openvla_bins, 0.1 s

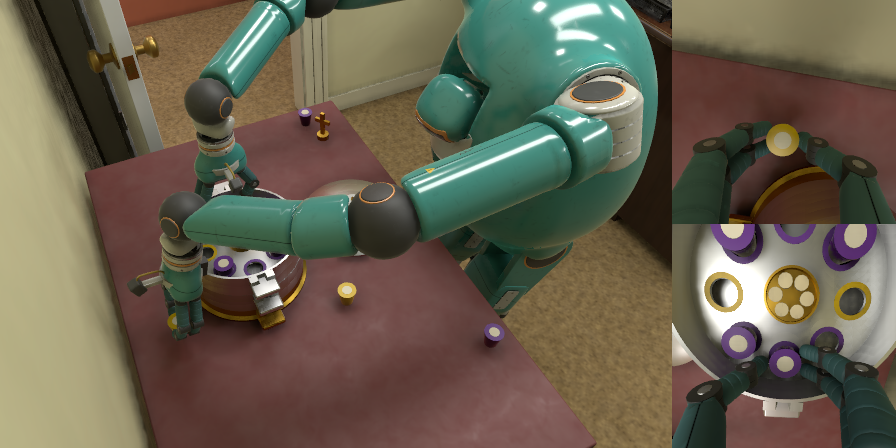R -197 -31 1042, 0 67 74, -85 39 -35, 34, tips 0 -26 146, 12 25 147, -12 25 147. L -268 163 956, -22 74 63, -54 -63 56, 24, tips 0 21 145, 12 -21 146, -12 -20 146. Base. Camera 1680, 0 -66 -75

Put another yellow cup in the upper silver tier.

129 120 124 128 128 128 70 128 128 128 128 128 128 128 128 128 128 117 115 128 128 128 19 128 128 128 128 128 128 128 128 128 128 128 128
